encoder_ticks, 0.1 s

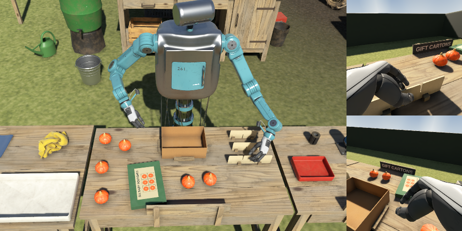R joints -21 40 12 124 64 -55 20, 352 -269 178, 0 57 -82, 100 0 0, 4, tips 15 33 124, 16 60 125, 6 43 74. L joints 21 28 5 58 74 -60 -23, 505 350 69, 0 -61 -79, -100 0 0, 21, tips 15 -29 125, 21 -64 125, 4 -65 125. Torso joints 424. Base. Camera 1632 -174 1468, -72 4 -69, 4 100 2
1812,2501,2184,3457,2777,1421,2271,4,15,33,124,16,60,125,6,43,74,2284,2367,2104,2713,2895,1370,1786,21,15,-29,125,21,-64,125,4,-65,125,424,0,0,2048

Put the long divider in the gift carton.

1812,2501,2184,3457,2778,1422,2270,3,15,34,125,16,60,126,6,44,74,2292,2360,2104,2682,2900,1378,1759,21,15,-29,125,21,-64,126,4,-64,125,424,0,0,2048
